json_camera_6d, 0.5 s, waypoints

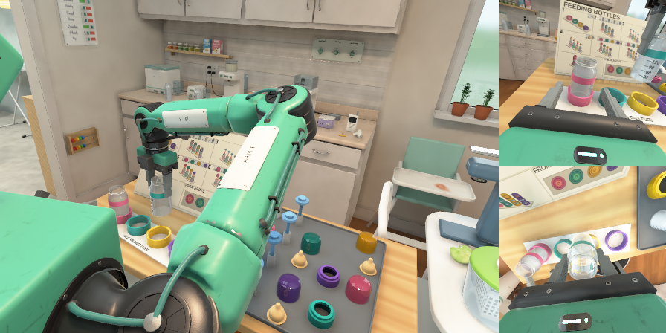R -254 65 837, -5 91 42, 83 27 -49, 54. L -443 127 881, 55 -23 80, 83 29 -48, 76. Base. Camera 585, 6 -91 -42
{"right": {"position": [-0.254, 0.065, 0.837], "rotation": [0.553, -0.323, 0.768, 0.831, 0.270, -0.486], "gripper": 0.054}, "left": {"position": [-0.443, 0.127, 0.881], "rotation": [0.121, -0.929, -0.350, 0.829, 0.289, -0.479], "gripper": 0.076}, "base": [0.000, 0.000, 0.000]}

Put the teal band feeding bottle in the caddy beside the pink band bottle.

{"right": {"position": [-0.332, 0.083, 0.857], "rotation": [0.559, -0.315, 0.767, 0.827, 0.285, -0.485], "gripper": 0.044}, "left": {"position": [-0.443, 0.127, 0.881], "rotation": [0.124, -0.927, -0.353, 0.828, 0.293, -0.478], "gripper": 0.076}, "base": [0.000, 0.000, 0.000]}
